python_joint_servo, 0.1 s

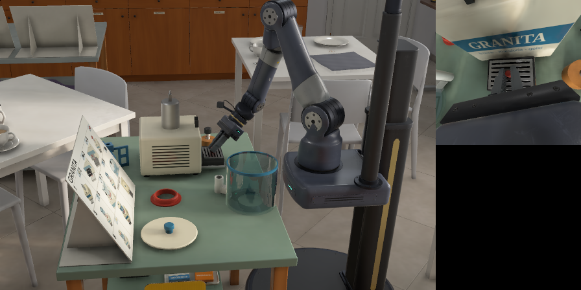R joints 48 38 122 94 39 -148, 404 -170 57, 67 19 -72, 24 -97 -3, 13. Torso joints 422. Base. Camera 623 1689 951, -11 -90 -43, -99 12 1
arm.servo_j([0.833, 0.661, 2.129, 1.646, 0.677, -2.583])
arm.gripper.move(0.013)
torso.move(0.422)
base.move(0.000, 0.000, 0.000)

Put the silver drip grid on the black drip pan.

arm.servo_j([0.788, 0.643, 2.125, 1.631, 0.593, -2.544])
arm.gripper.move(0.000)
